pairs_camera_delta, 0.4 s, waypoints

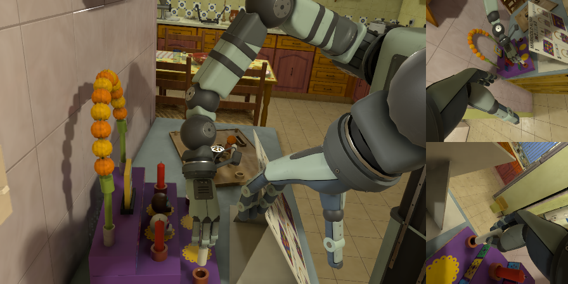R -14 184 706, -10 90 42, 19 43 -88, 11, tips 13 27 104, 18 51 105, 4 51 105, -10 47 102. L 84 92 386, -8 90 42, 65 37 -66, 81, tips 13 10 103, 18 -89 104, 3 -89 105, -11 -90 102. Base. Camera 614, 8 -91 -41

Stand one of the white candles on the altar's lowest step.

R: position x=-3 y=+11 z=+5 rotation rx=-2.3 ry=+0.7 rz=-2.0 grip=-11 thumb thumb_x=+3 thumb_y=+26 thumb_z=-11 index index_x=-1 index_y=-18 index_z=-8 middle middle_x=+0 middle_y=-8 middle_z=-3 ring ring_x=+0 ring_y=+0 ring_z=+0 | L: position x=+0 y=+0 z=+0 | base forward=+0 left=+0 turn_left=+0.0
